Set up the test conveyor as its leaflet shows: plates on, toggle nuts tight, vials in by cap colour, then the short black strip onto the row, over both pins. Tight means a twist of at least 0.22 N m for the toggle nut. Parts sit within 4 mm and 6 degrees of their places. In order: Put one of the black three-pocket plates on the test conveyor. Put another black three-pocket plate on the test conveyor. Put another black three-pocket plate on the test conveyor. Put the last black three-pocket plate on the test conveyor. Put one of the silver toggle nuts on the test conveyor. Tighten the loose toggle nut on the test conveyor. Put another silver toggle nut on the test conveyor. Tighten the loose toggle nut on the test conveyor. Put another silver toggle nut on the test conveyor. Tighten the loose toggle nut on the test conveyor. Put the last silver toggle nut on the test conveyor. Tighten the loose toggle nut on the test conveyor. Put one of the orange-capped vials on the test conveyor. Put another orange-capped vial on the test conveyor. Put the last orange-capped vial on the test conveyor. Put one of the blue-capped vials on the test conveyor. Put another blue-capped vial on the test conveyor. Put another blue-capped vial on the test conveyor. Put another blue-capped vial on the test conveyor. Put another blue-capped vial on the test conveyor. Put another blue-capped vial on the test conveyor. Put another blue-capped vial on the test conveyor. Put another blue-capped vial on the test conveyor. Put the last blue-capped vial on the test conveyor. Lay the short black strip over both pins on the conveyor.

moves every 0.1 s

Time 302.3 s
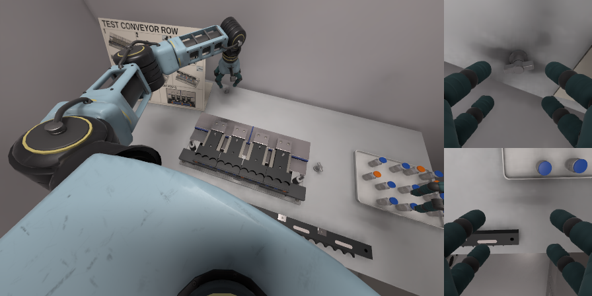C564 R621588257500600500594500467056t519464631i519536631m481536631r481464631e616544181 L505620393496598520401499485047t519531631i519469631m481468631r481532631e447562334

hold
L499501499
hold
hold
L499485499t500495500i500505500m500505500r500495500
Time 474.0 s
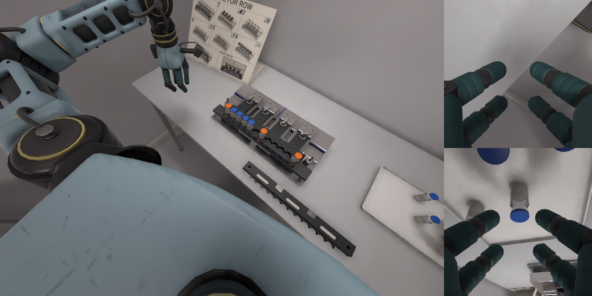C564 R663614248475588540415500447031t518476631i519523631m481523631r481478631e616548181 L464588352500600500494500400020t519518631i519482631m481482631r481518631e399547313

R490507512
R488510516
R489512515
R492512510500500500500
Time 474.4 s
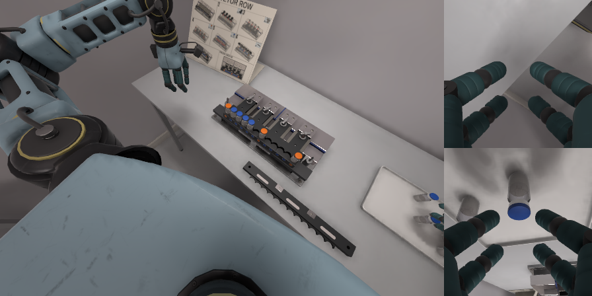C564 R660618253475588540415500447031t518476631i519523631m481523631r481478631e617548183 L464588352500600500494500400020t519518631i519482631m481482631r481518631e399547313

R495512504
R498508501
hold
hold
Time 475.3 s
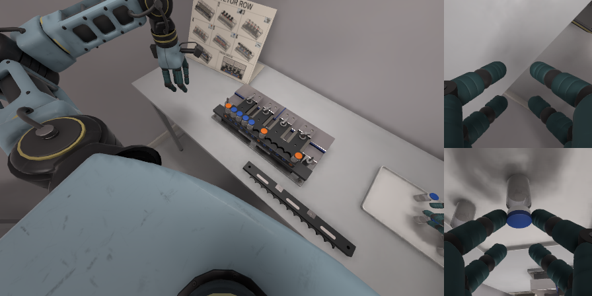C564 R659621253475588540415500447019t518483632i519519631m481518631r481481631e617549184 L464588352500600500494500400020t519518631i519482631m481482631r481518631e399547313

Rt500504499i500495499m500496499r500505499
Rt500510497i500489496m500489496r500512496
Rt500514494i500481491m500483492r500517492
hold
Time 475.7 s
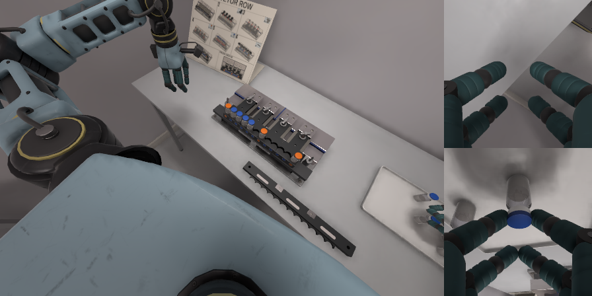C564 R659621253475588540415500447015t518486631i519517631m481506627r481494627e617549184 L464588352500600500494500400020t519518631i519482631m481482631r481518631e399547313

Rt500511495i500483493m500494497r500506497
Rt500509496i500484494m500497499r500503499
hold
Rt500511496i500482493m500495498r500505498
Ri500481492m500493497r500507497
Rt500512495i500480491r500507496
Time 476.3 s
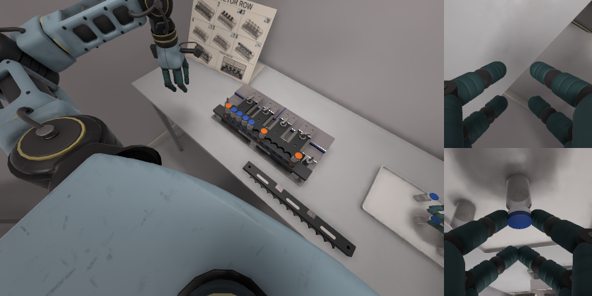C564 R659621253475588540415500447016t518486631i519517631m481506627r481494627e617549184 L464588352500600500494500400020t519518631i519482631m481482631r481518631e399547313

R499496499r500507497
R499483499i500481492m500494497r500506497
R499465500
R495444502
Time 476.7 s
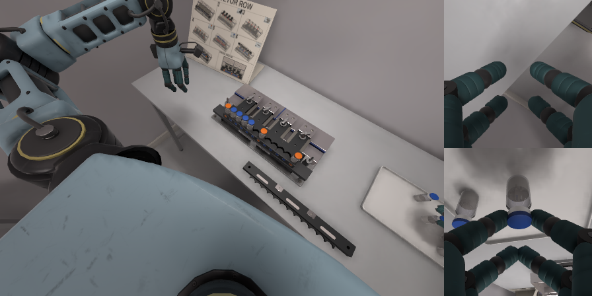C564 R659614253475588540415500447015t518486630i519517631m481506627r481494627e617548182 L464588352500600500494500400020t519518631i519482631m481482631r481518631e399547313

R487433506500499500500
R468441517500498500500
R448456528500497500500
R433470536500496501500
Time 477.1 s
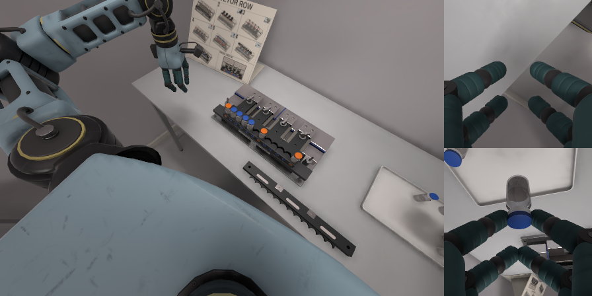C564 R647595260475589539416501445015t518486630i519517631m481506627r481494627e615547178 L464588352500600500494500400020t519518631i519482631m481482631r481518631e399547313

R427475539500495501500
R425477539500495501500
R425477540500495501500
R425477540500495501500
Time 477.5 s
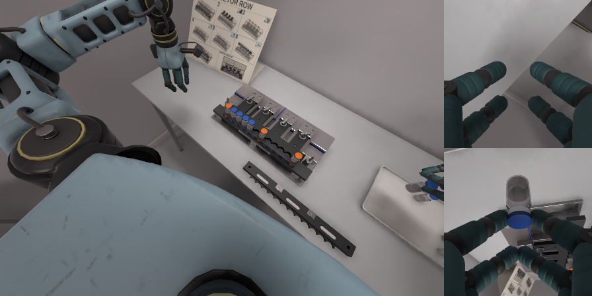C564 R622587274474589537419501441015t518486630i519517631m481506627r481494627e615546179 L464588352500600500494500400020t519518631i519482631m481482631r481518631e400547313

R425477540500495501500e510486529
R424478540501495502500e510481535
R424478540501495502500
R425478539501496501500
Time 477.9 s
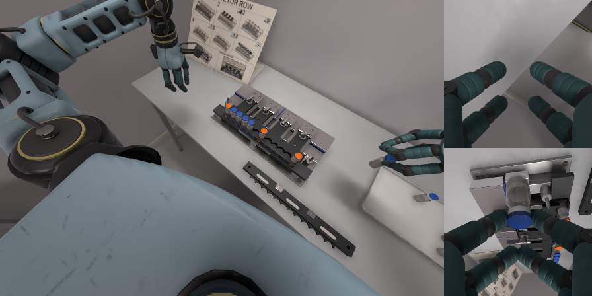C564 R597579288471589536423500437015t518486630i519517631m481506627r481494627e619540190 L464588352500600500494500400020t519518631i519482631m481482631r481518631e400546313

R425479539500496501500
R424482540500495501500
R423485540501495501500
R423489541501495501500e487474568
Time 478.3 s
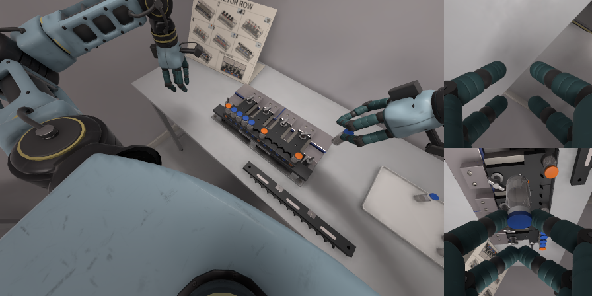C564 R571573302470589534426500433015t518486630i519517631m481506627r481494627e620532211 L464588352500600500494500400020t519518631i519482631m481482631r481518631e400547313

R422493541501496501500e480475569
R422496541501496501500i500480492r500507497e472478571
R423498540501496501500e466483569
R426500538501495501500e461488564
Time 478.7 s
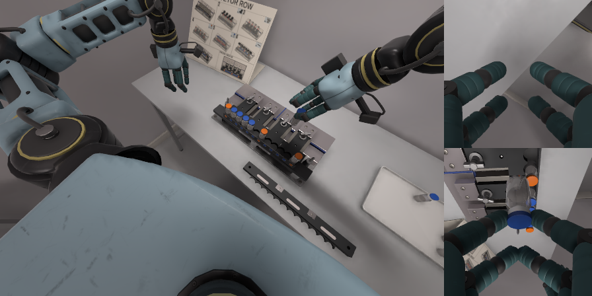C564 R545572316468589532429500429015t518486630i519517631m481506627r481494627e611524235 L464588352500600500494500400020t519518631i519482631m481482631r481518631e400547312

R432504535
R450515525501497501500
R469526514
R487536505t500511496r500506497
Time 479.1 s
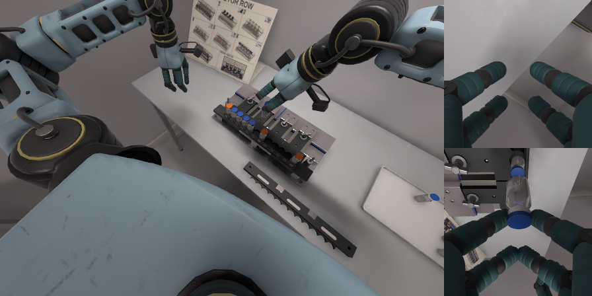C564 R529577324467589531432500427015t518486630i519517631m481506627r481494627e600523250 L464588352501600500494500400020t519518631i519482631m481482631r481518631e400546312

R496541501
R499543499
R499543498
R500539498
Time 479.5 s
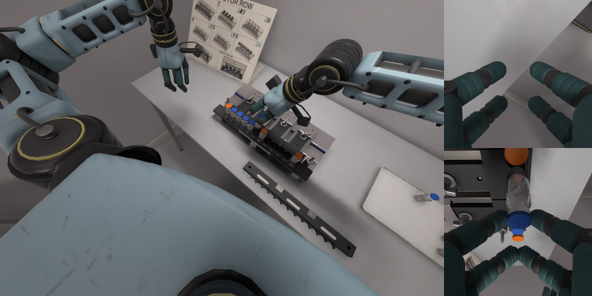C564 R528592325466589531432500427015t518486631i519517631m481506627r481494627e599528254 L464588352501600500494500400020t519518631i519482631m481482631r481518631e400547312

R500534498t500511496i500481492m500495497
R501522498
hold
hold
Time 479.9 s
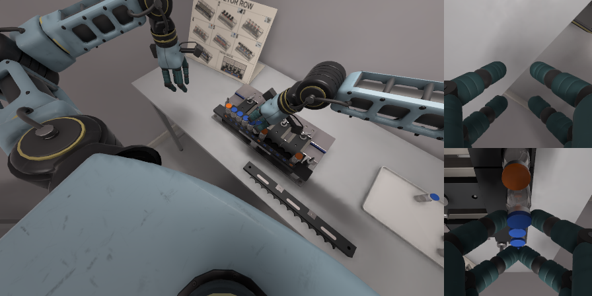C564 R528600325466589531432500427015t518485631i519517631m481506627r481494627e599532255 L464588352501600500494500400020t519518631i519482631m481482631r481518631e400547312

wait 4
R501499499
R502499499
Ri500480491m500493497
hold
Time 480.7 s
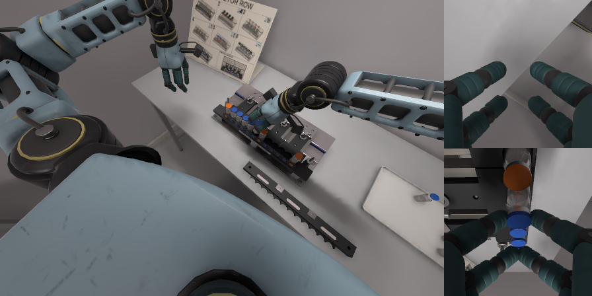C564 R528600325466589531432500427015t518485631i519517631m481506627r481494627e600532255 L464588352501600500494500400020t519518631i519482631m481482631r481518631e400547312

hold
R500500498
R500501498500500501500
R500503499499500502500
R501505499
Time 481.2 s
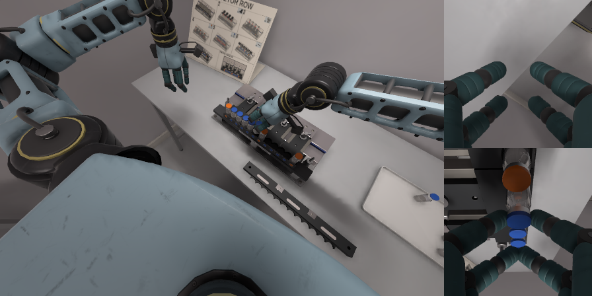C564 R528600325465588531432499427015t518485631i519517631m481506627r481494627e600533255 L464588352501600500494500400020t519518631i519482631m481482631r481518631e400547312

R501506499
R501506499
R500506498
R500506498
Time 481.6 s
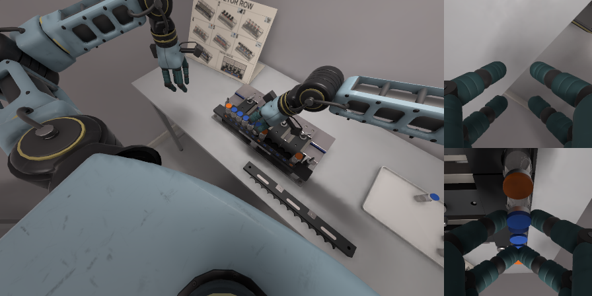C564 R528602325465588531432498427015t518485631i519517631m481506627r481494627e600534255 L464588352501600500494500400020t519518631i519482631m481482631r481518631e400547312

R500506498
R500506498
R500505498
R500504498
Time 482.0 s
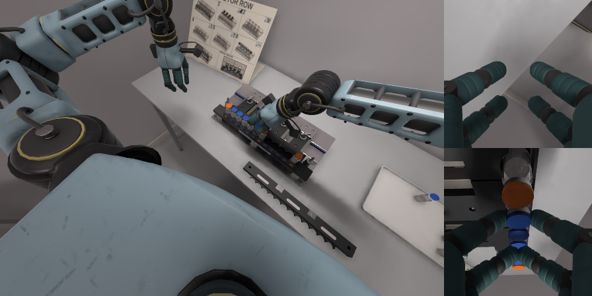C564 R528605325465588531432498427015t518485631i519517631m481506627r481494627e600535255 L464588352501600500494500400020t519518631i519482631m481482631r481518631e400547312

hold
hold
R500499499
hold
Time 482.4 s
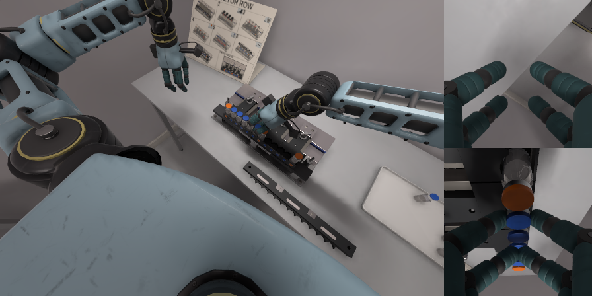C564 R528605325465588531432498427015t518485631i519517631m481506627r481494627e600535256 L464588352501600500494500400020t519518631i519482631m481482631r481518631e400547312

hold
hold
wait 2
Rt500508497i500486494m500495498r500505498
Rt500503499i500495498m500498499r500502499
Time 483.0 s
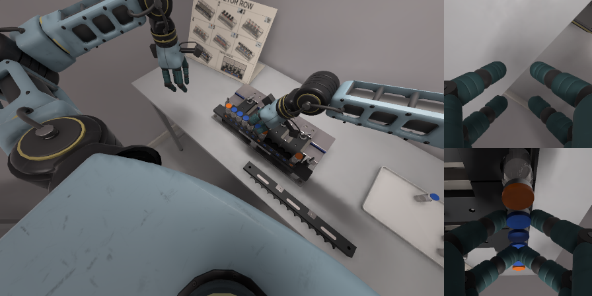C564 R528605325465588531432498427016t518485631i519517631m481506627r481494627e600535255 L464588352501600500494500400020t519518631i519482631m481482631r481518631e400547312

Rt500499500i500501500m500501500r500499500
Rt500497500i500503500m500503500r500497500
Rt500495500i500505500m500505500r500495500
Rt500493500i500508500m500511502r500489502
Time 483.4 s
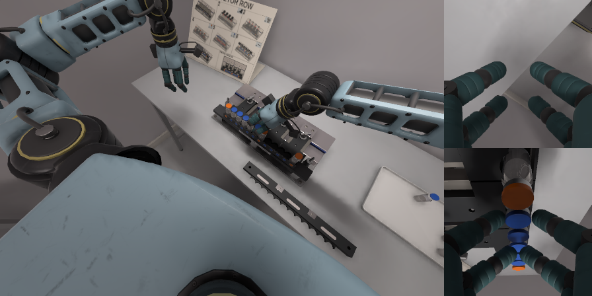C564 R528605325465588531432498427024t518481631i519521631m481510627r481490627e600535255 L464588352501600500494500400020t519518631i519482631m481482631r481518631e400547312

Ri500504500m500512503r500488503
Rt500497500i500501500m500510503r500490503
R501497498m500506502r500494502
R504485497501500500500t500501500r500496501
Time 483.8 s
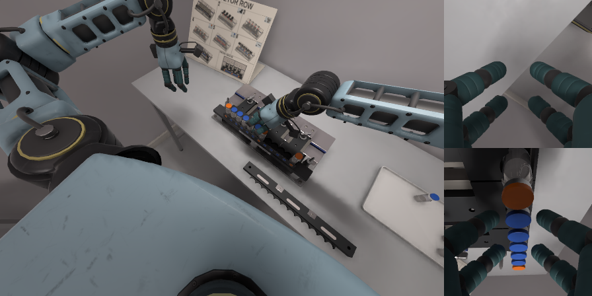C564 R528604325465588531432498427031t518476631i519524631m481521630r481479631e600535255 L464588352501600500494500400020t519518631i519482631m481482631r481518631e400547312

R511473493502502499500m500502501
R533475484502505499500
R555484474501509499500
R571494466500511500500
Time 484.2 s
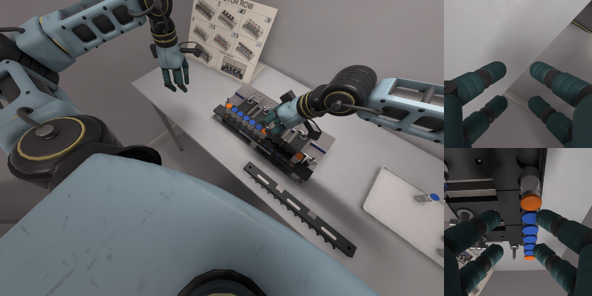C564 R541597319468588535427500432030t518477631i519524631m481523631r481478631e607531246 L464588352501600500494500400020t519518631i519482631m481482631r481518631e400547312

R577499463500512500500
R578501463499512500500e530507433
R578502463499513500500e523508431
R578505463499513500500
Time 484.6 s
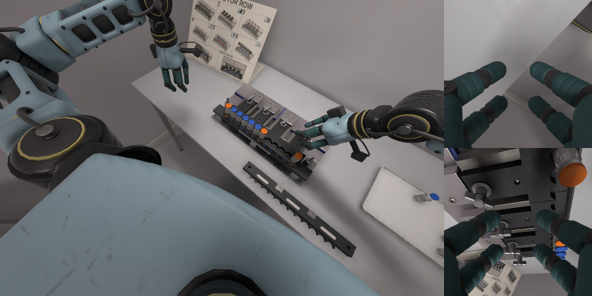C564 R568597308473588540418500443030t518477631i519524631m481523631r481477631e618533223 L464588352501600500494500400020t519518631i519482631m481482631r481518631e399547312

R578508463499513499500
R578511463499512499500
R578513463499512499500
R578513463499513500500
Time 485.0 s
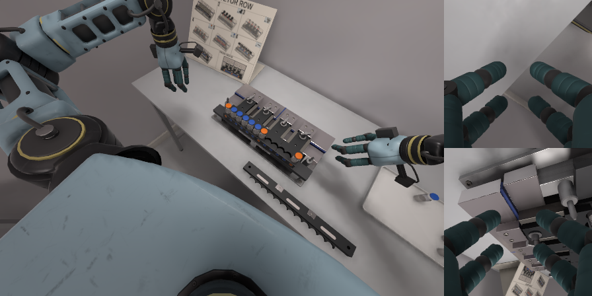C564 R595601296479588543410500456030t518477631i519524631m481523631r481477631e621540200 L464588352501600500494500400020t519518631i519482631m481482631r481518631e399547312

R577514463499513500500
R578513463499513499500
R578514463499513499500
R578513464499513499500
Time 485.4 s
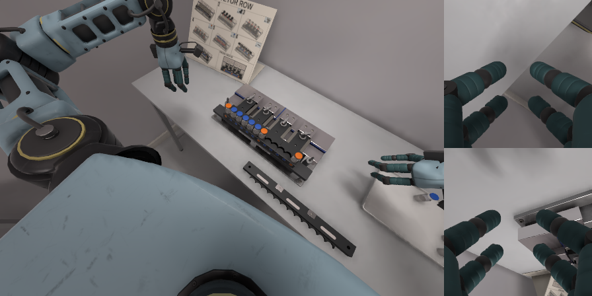C564 R622605284485588546405500470030t518477631i519524631m481523631r481477631e618546185 L464588352501600500494500400020t519518631i519482631m481482631r481518631e399547313

R578513463499513499500
R578513463499513499500
R578513463499513499500
R576513464499513499500
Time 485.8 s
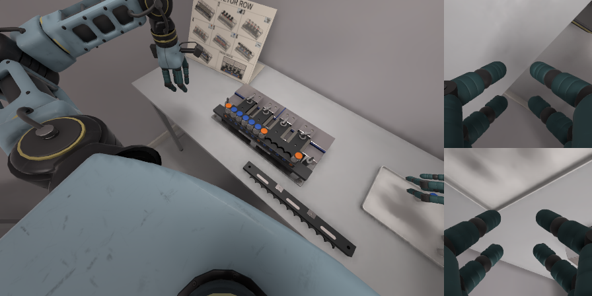C564 R649610272492588547401499484030t518477631i519524631m481523631r481477631e616548181 L464588352501600500494500400020t519518631i519482631m481482631r481518631e399547313

R573513465499512499500
R560512471500510499500
R543510479500508499500e505497512 Le501501501
R525507488
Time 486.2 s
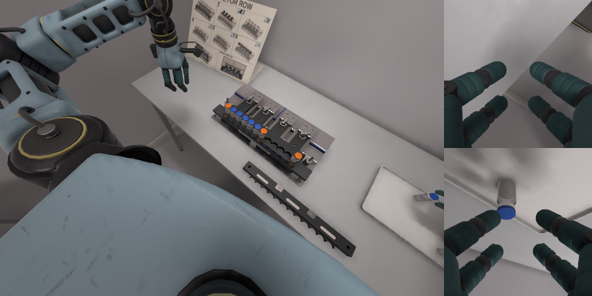C564 R668614264496588547400499495030t518477631i519524631m481523631r481477631e617548184 L464588352500600500494500400020t519518631i519482631m481482631r481518631e399547313

hold
hold
hold
R499499499
R499500500
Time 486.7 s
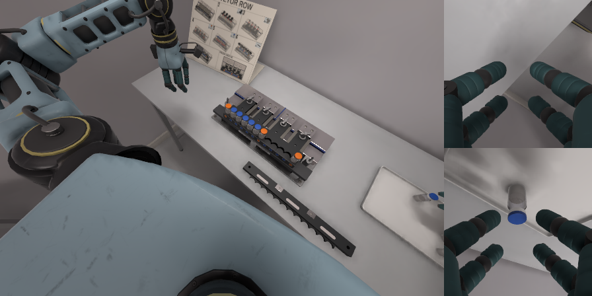C564 R670615263498588547400500496030t518477631i519524631m481523631r481477631e618547185 L464588352500600500494500400020t519518631i519482631m481482631r481518631e399547313

R499502507
R500506515
R499509520
R499511519
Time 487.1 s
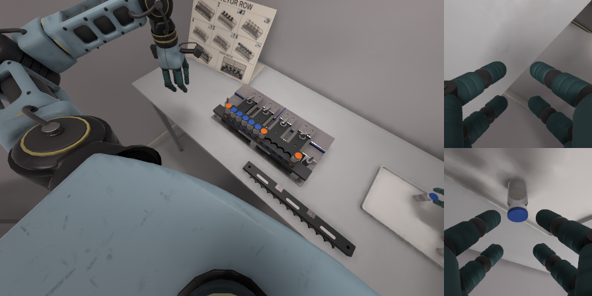C564 R670617267498588547400499496030t518477631i519524631m481523631r481477631e619547189 L464588352500600500494500400020t519518631i519482631m481482631r481518631e399547313

R499512513
R499511506
R499508502
hold
